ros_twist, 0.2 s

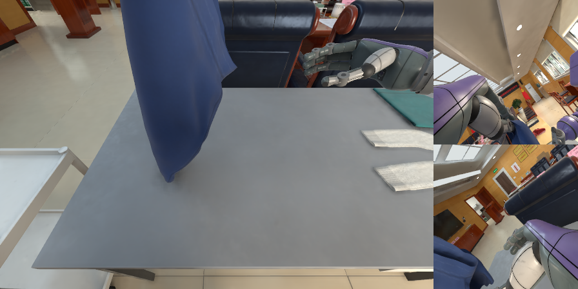R 505 -190 1062, -2 96 -26, 100 2 0, 69, tips 15 5 124, 21 89 125, 4 89 125, -12 90 122. L 502 81 1386, -9 -76 -64, 8 64 -77, 0, tips 15 -40 124, 22 -51 126, 4 -48 125, -12 -47 122. Base. Head 0 49. Camera 190 0 1208, 66 0 -75, 0 -100 0

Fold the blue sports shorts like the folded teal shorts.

right_twist: {linear: {x: 0.069, y: 0.059, z: 0.017}, angular: {x: -0.04, y: 0.00, z: 0.32}}
right_gripper: {position: 0.059}
right_thumb: {thumb_x: 0.000, thumb_y: 0.020, thumb_z: 0.000}
right_index: {index_x: 0.000, index_y: -0.020, index_z: 0.000}
right_middle: {middle_x: 0.000, middle_y: -0.022, middle_z: 0.000}
right_ring: {ring_x: 0.000, ring_y: -0.020, ring_z: 0.000}
left_twist: {linear: {x: 0.000, y: 0.000, z: 0.000}, angular: {x: 0.00, y: 0.00, z: 0.00}}
left_gripper: {position: 0.000}
left_thumb: {thumb_x: 0.000, thumb_y: 0.000, thumb_z: 0.000}
left_index: {index_x: 0.000, index_y: 0.000, index_z: 0.000}
left_middle: {middle_x: 0.000, middle_y: 0.000, middle_z: 0.000}
left_ring: {ring_x: 0.000, ring_y: 0.000, ring_z: 0.000}
cmd_vel: {linear: {x: 0.000, y: 0.000}, angular: {z: 0.00}}
head: {pan: 0.00, tilt: 0.00}
